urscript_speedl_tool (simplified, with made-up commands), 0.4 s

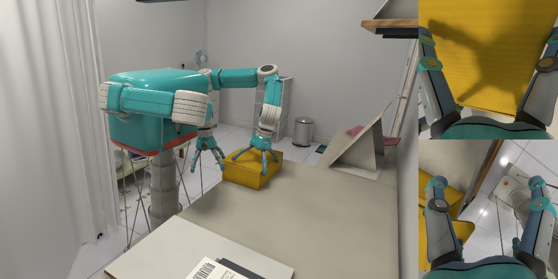R 7 475 993, 11 99 -6, -66 12 74, 126, tips 0 -83 117, 83 0 117, 0 83 117, -86 0 115. L 195 458 986, -17 98 11, 97 15 21, 126, tips 0 96 106, 97 0 107, 0 -95 109, -97 0 107. Base. Camera 1327, 1 34 94, 100 -2 0

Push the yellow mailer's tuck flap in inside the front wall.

right: speedl(in_tool([0.002, 0.008, 0.065, 0.08, -0.02, 0.00]), a=5)
right: rq_move(0)
right: set_thumb([0.000, 0.000, 0.000])
right: set_index([0.000, 0.000, 0.000])
right: set_middle([0.000, 0.000, 0.000])
right: set_ring([0.007, 0.000, 0.004])
left: speedl(in_tool([-0.001, 0.001, 0.000, 0.01, 0.01, 0.01]), a=5)
left: rq_move(0)
left: set_thumb([0.000, 0.000, 0.002])
left: set_index([0.000, 0.000, 0.000])
left: set_middle([0.000, 0.000, 0.000])
left: set_ring([0.000, 0.000, 0.000])
set_base([0.000, 0.000, 0.000])
